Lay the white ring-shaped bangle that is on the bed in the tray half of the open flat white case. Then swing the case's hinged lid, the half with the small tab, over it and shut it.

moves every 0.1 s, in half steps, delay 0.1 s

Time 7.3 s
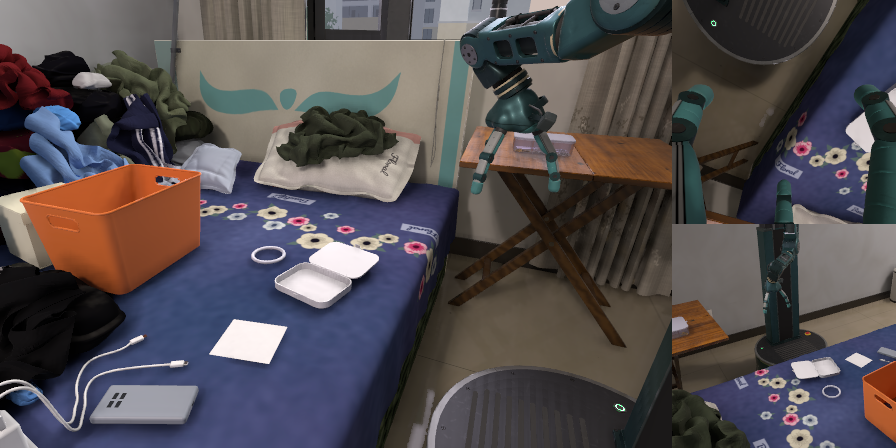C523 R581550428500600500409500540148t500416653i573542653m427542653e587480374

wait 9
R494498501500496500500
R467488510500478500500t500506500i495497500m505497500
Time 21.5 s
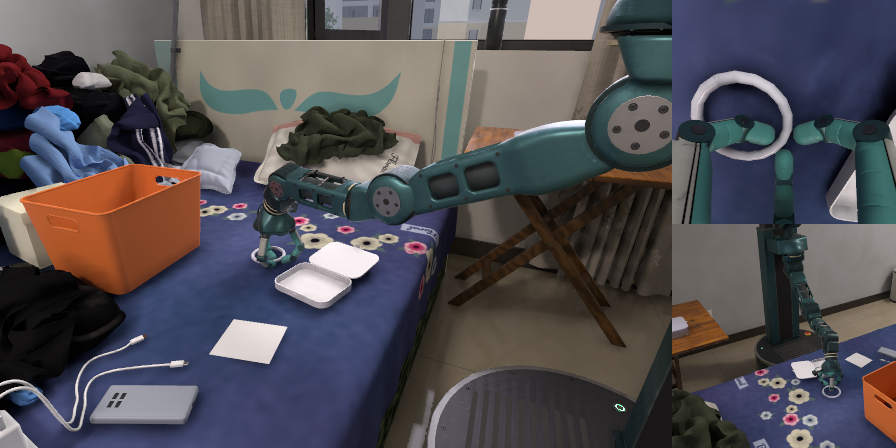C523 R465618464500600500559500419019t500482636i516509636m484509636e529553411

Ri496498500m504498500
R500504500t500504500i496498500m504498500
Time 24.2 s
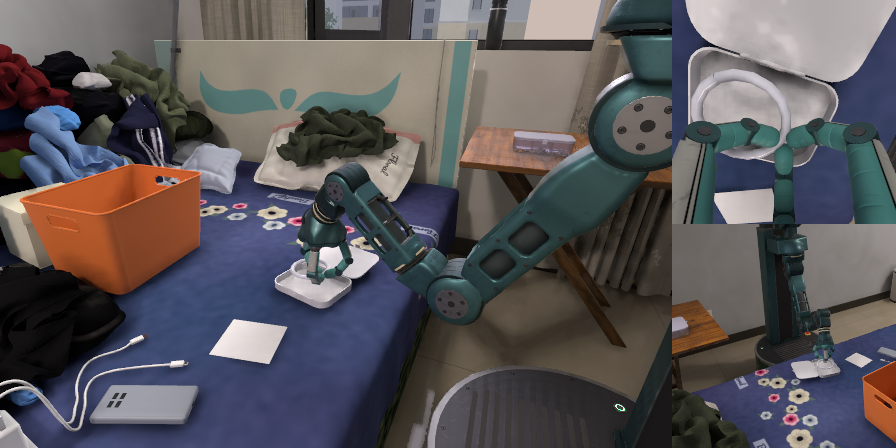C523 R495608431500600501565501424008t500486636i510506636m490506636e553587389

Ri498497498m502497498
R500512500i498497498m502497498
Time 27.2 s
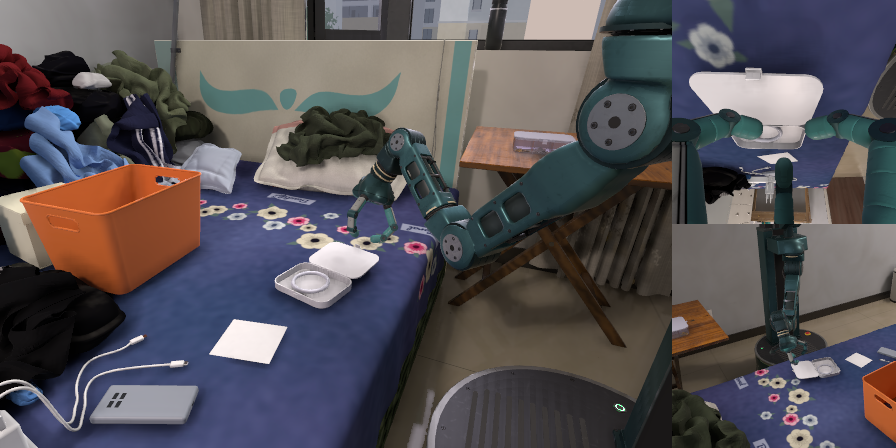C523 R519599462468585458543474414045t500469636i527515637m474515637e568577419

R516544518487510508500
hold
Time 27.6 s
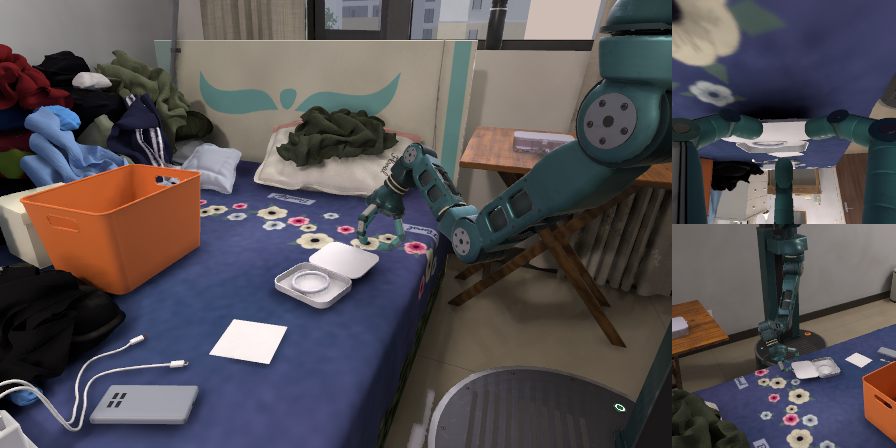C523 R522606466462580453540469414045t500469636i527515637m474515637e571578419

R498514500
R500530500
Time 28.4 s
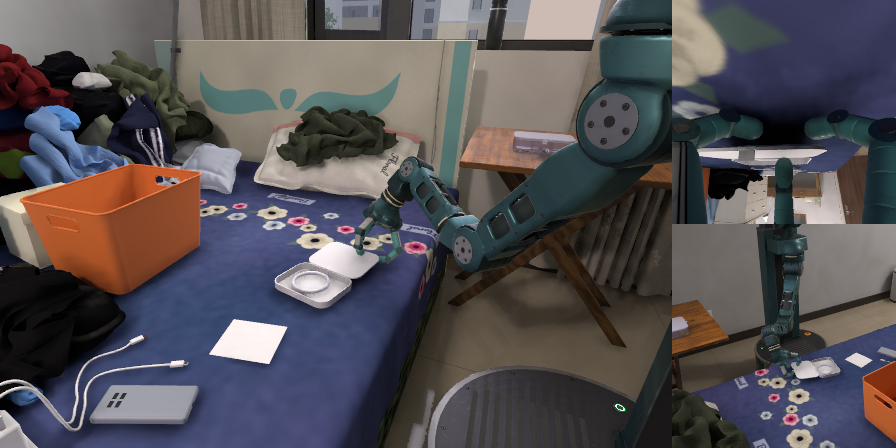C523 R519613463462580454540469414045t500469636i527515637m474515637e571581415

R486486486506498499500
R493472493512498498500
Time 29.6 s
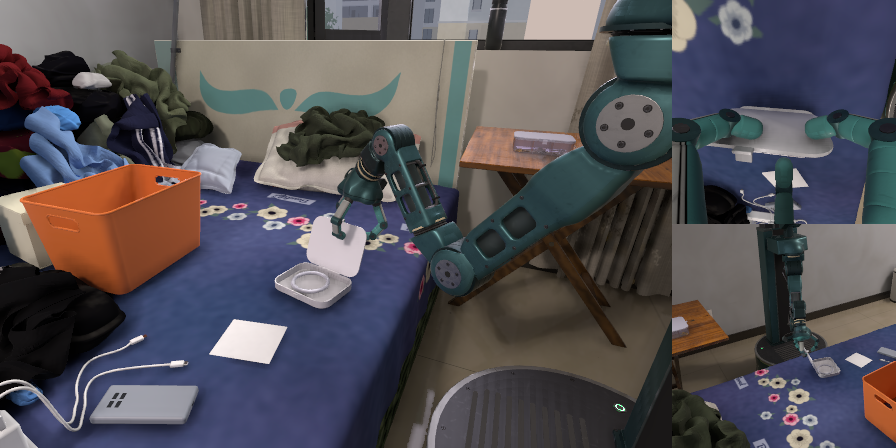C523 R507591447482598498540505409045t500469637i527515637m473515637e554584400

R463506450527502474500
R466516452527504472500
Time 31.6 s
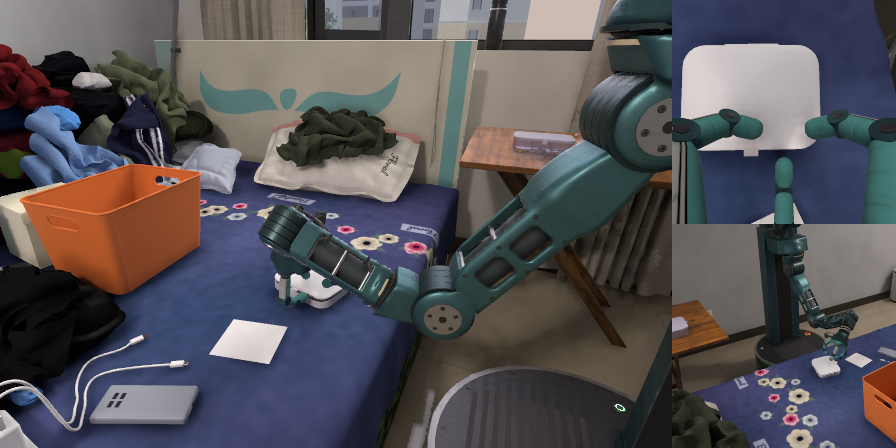C523 R489608421524592529540518410045t500469636i527515637m473515637e542584376

R495514493485500510500
R498514498
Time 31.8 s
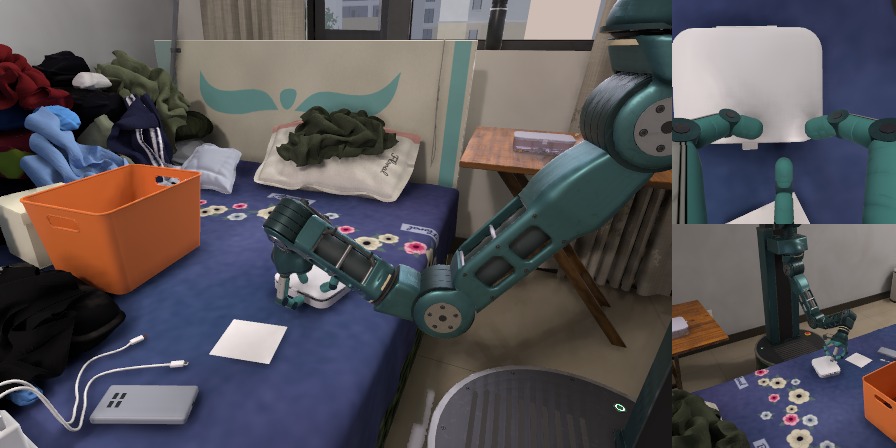C523 R488610420519596523540514409045t500469636i527515637m473515637e543584377

R500514500
R500516500
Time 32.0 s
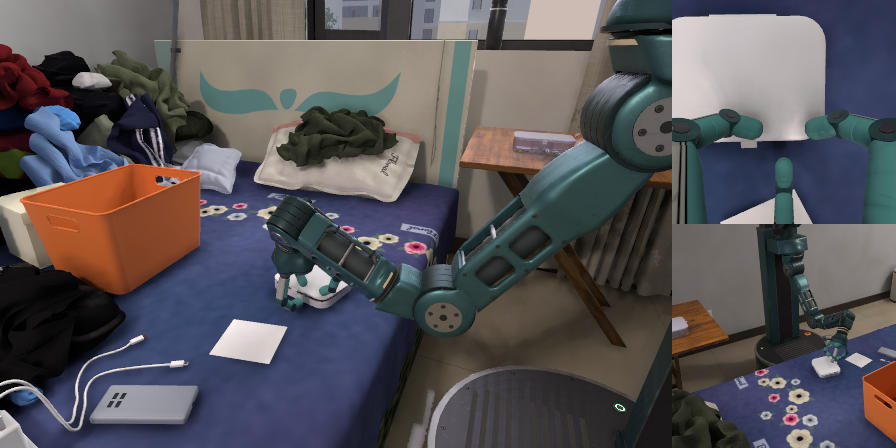C523 R488611420519596522539513409045t500469636i527515637m473515637e543584377

R500520500500500500500t500499501
R502522498
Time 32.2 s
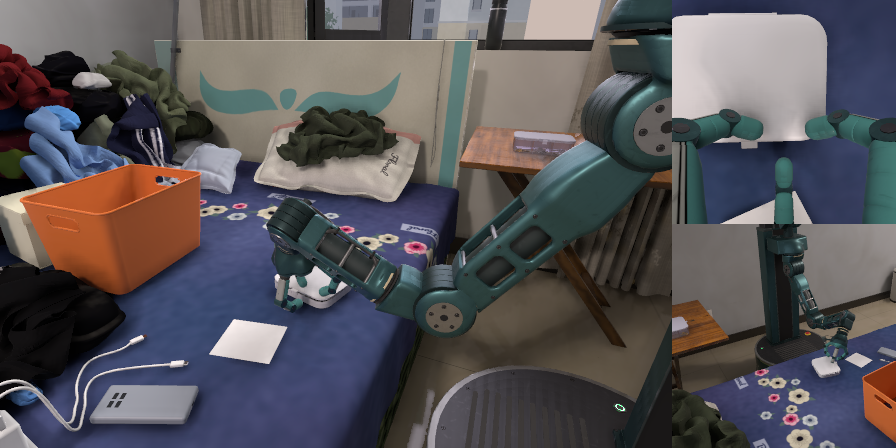C523 R488612420519596522539513409045t500470635i527516636m473515637e543584377

R502520498i500500501
hold
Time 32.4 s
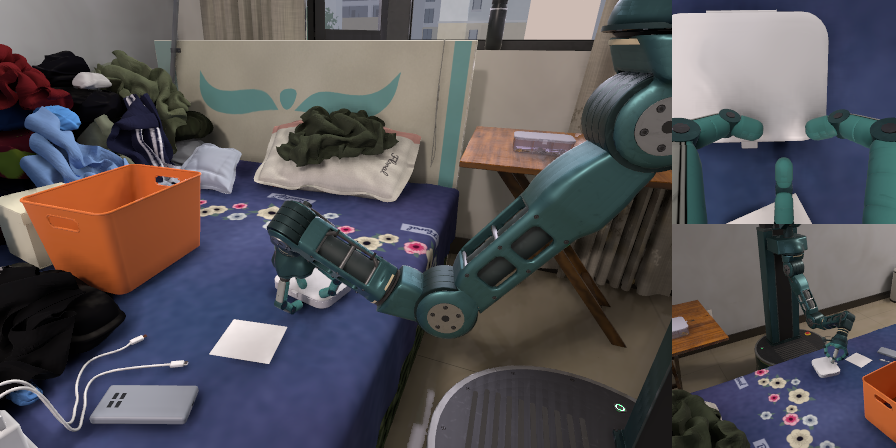C523 R488612420518596522539514409045t500469635i527516635m473515637e544585377

Ri500500502
Rt500498503
R502508498t500496505i503502505m497502502
R504478498t500490512i508505513m492505510
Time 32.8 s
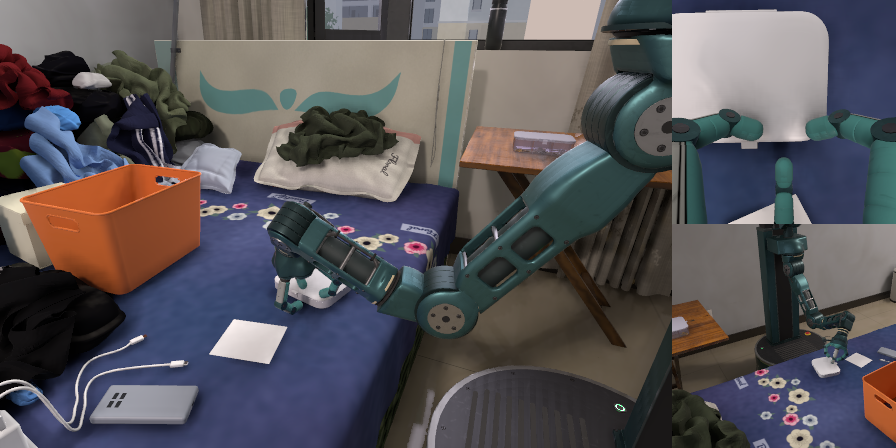C523 R488612420518596522539514409045t500469635i527516635m473515637e544585377

R508442497t500480518i515509519m488507515
R515408494t500480514i514508514m486508513
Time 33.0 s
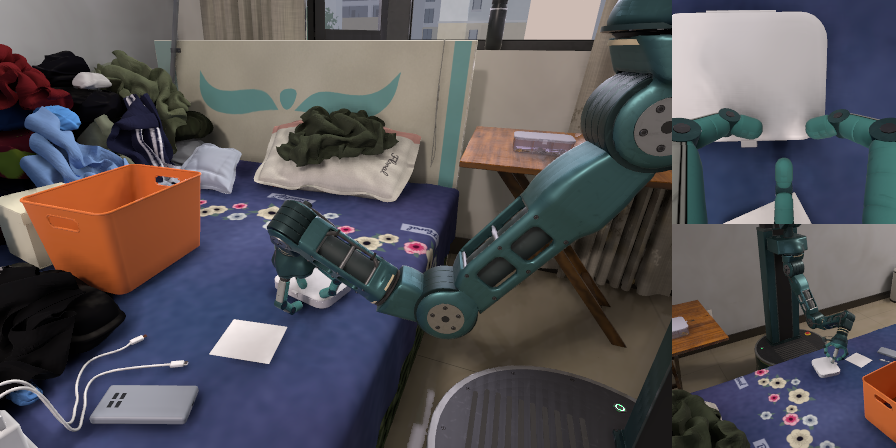C523 R488610420519596522539513409057t500463643i532518643m468518643e542584377

R527396487t500483506i515509506m485509507
R532398482t500487500i514508500m485509502
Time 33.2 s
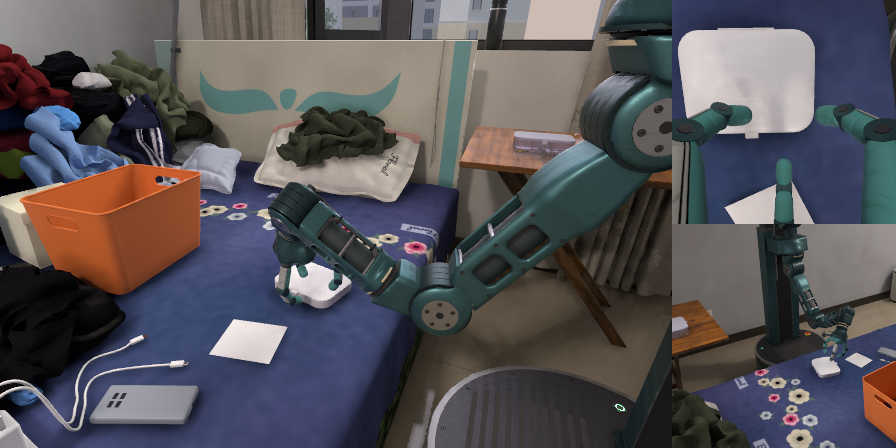C523 R490599419518596522539513409081t500449653i542524653m459523651e540582377

R534412482t500486499i515509499m484509500
R523444487t500483499i516509499m484509500
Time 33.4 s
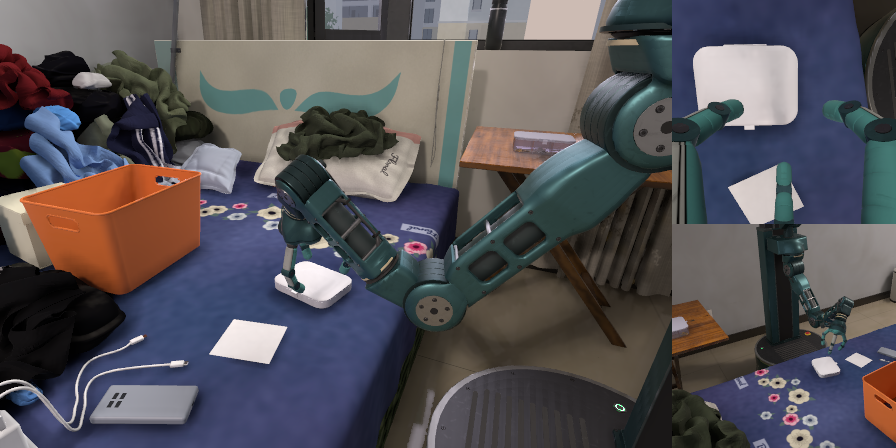C523 R494589417518596522539513409099t500442653i550529653m451529653e537580377

Rt500483500i516509499m483510500
Rt500481500i516509500m484509500
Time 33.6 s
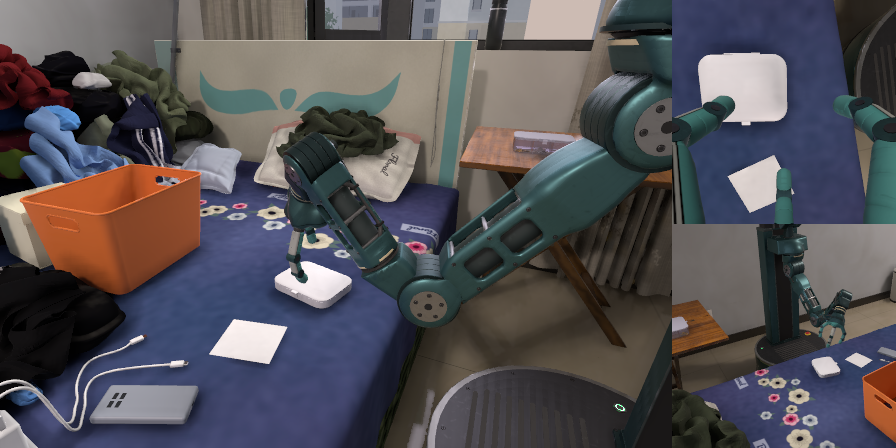C523 R496584416518596522539513409121t500431653i560534653m441534653e536579377

Rt500488500
hold
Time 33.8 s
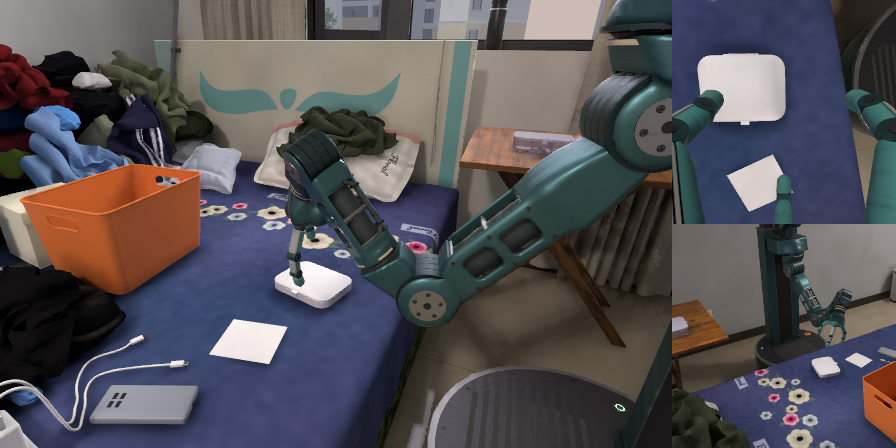C523 R496584416519596522539513409145t500419653i570540653m430540653e536579377

Rt500498500
hold
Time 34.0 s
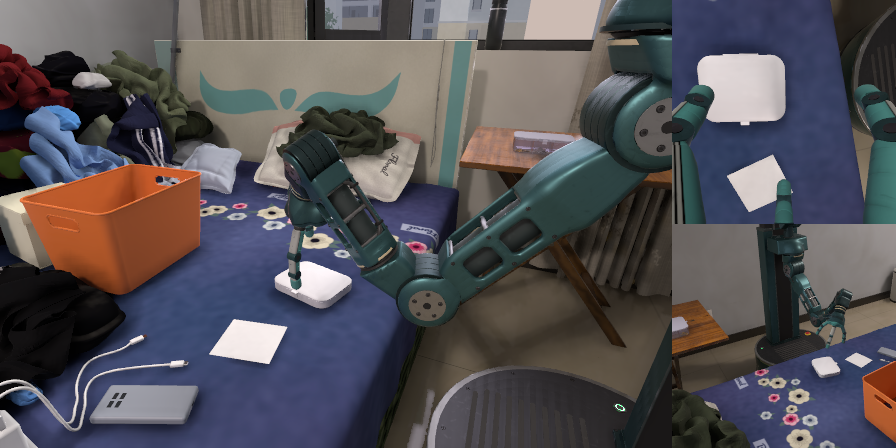C523 R496584416519596522539513409148t500416653i573542653m427542653e536579377

hold
hold
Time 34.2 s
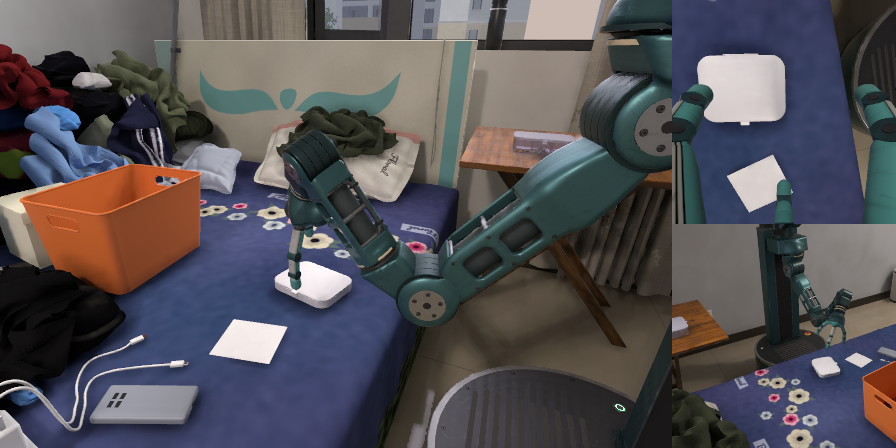C523 R496584416519596522539513409148t500415653i573542653m427542653e536579377

Rt500501500
hold
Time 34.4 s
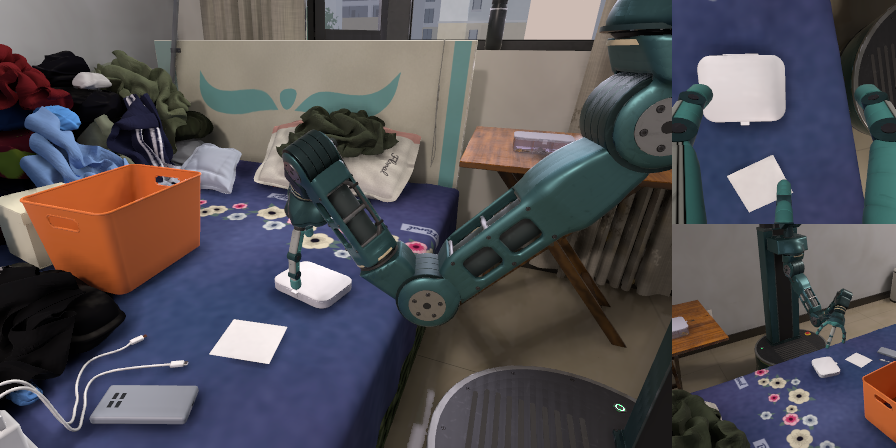C523 R496584416519596522539513409148t500415653i573542653m427542653e536579377

hold
hold
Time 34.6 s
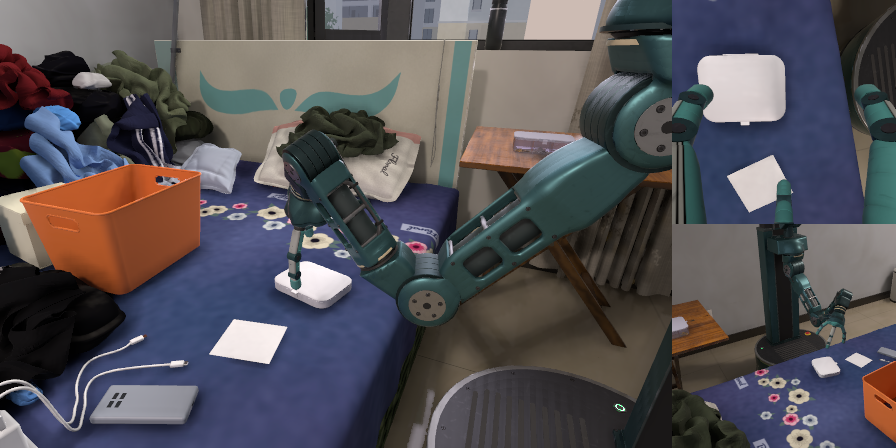C523 R496584416519596522539513409148t500416653i573542653m427542653e536579377

hold
hold
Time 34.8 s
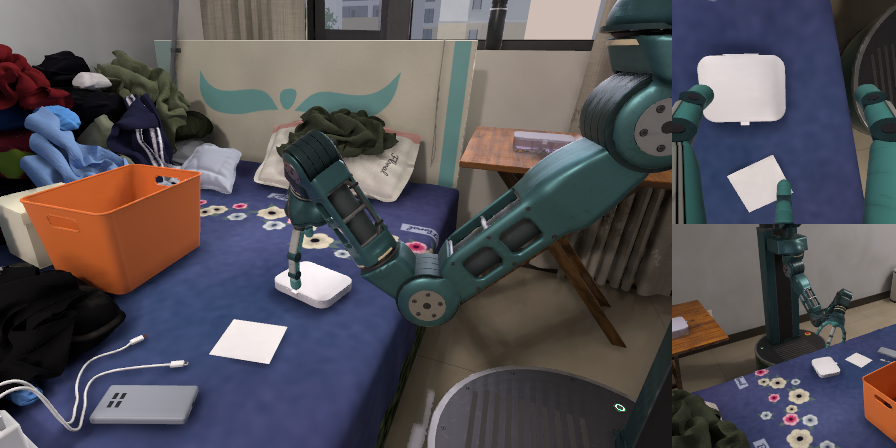C523 R496584416519596522539513409148t500416653i573542653m427542653e536579377

done
